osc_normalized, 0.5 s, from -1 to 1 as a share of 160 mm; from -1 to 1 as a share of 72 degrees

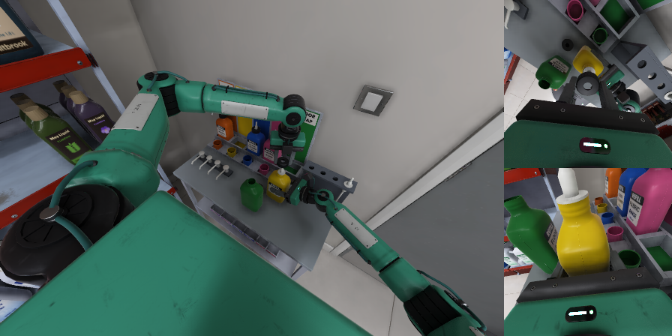R 558 194 88, 6 95 -30, 100 -6 0, 62. L 557 189 250, 0 0 -100, 46 -89 0, 44. Base. Camera 121 44 735, 54 35 -76, 55 -84 0

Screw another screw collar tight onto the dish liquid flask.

[0.000, 0.000, 0.000, 0.000, 0.000, 0.000, -0.03, 0.007, -0.006, -0.242, 0.000, 0.000, 0.000, 0.28, 0.000, 0.000, 0.000]
